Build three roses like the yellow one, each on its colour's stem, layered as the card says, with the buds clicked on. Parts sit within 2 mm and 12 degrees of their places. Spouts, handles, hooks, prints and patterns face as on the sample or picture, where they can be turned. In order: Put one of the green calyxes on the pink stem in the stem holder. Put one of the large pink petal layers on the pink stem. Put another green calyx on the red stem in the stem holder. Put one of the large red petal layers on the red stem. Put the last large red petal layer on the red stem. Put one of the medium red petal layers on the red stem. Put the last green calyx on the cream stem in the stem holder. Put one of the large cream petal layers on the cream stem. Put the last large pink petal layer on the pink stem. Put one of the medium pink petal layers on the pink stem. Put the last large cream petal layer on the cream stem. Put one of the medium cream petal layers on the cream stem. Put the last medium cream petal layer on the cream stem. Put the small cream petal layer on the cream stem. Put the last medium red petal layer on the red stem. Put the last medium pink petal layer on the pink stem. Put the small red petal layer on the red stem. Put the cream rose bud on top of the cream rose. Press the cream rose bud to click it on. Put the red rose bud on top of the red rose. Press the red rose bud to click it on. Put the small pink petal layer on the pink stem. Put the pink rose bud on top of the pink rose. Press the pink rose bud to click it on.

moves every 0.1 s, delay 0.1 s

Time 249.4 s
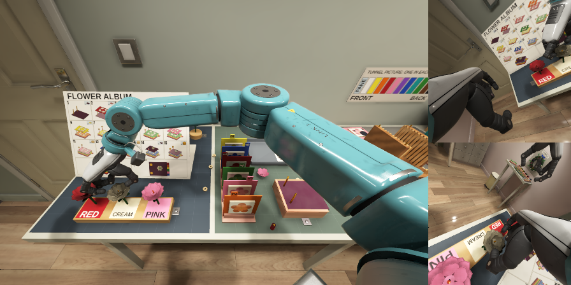C540 R436591308505600501406505465030t516516608i516578608m506544573e526540322 L385564276500600500526500403038t515489614i515417615m506457574e376531183 E472540

Rt500501499i500499500
hold
R500499500
R500497500
R500496500
R500494500
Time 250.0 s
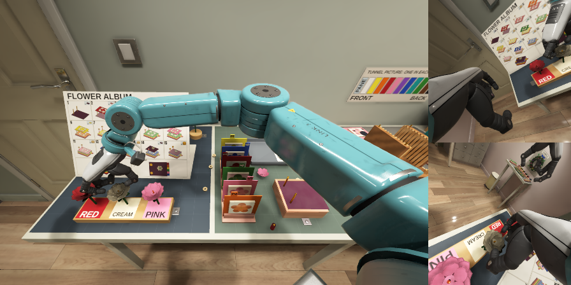C540 R436591308505600501406505465029t516516607i516577608m506543574e526539322 L385564276500600500526500403038t515489614i515417615m506457574e376531183 E472540

R500492500
R500489500
R500487500
R505486502500501500500
R512485504500503500500
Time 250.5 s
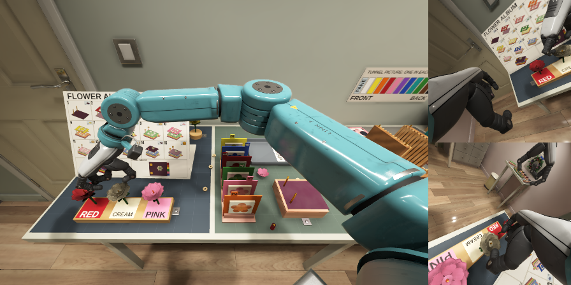C540 R436586308505600501406505465029t516516607i516577608m506543574e527537322 L385564276500600500526500403038t515489614i515417615m506457574e376531183 E472540

R526485508500507500500
R540486512500511500500e542484511
R550488515499513500500e552484510
R552489516499514500500
R552490516500514499500
